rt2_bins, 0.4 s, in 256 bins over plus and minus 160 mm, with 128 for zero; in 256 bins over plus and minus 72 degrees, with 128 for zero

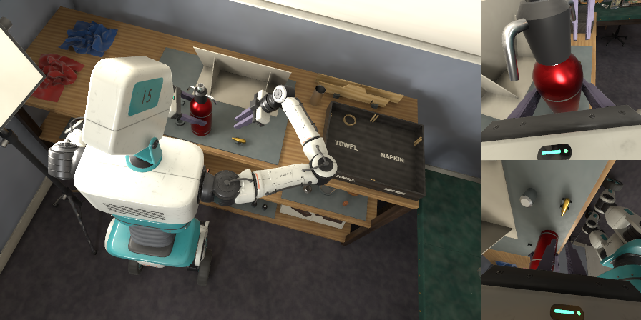R 423 -243 169, -2 55 -83, -100 -6 -1, 25. L 468 -86 126, 19 -80 -56, -97 -23 0, 93. Base. Camera -316 -244 1271, 46 -3 -89, 14 -98 10

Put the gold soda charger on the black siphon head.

0 129 103 73 137 130 114 205 128 128 128 128 128 128 89 128 128 128
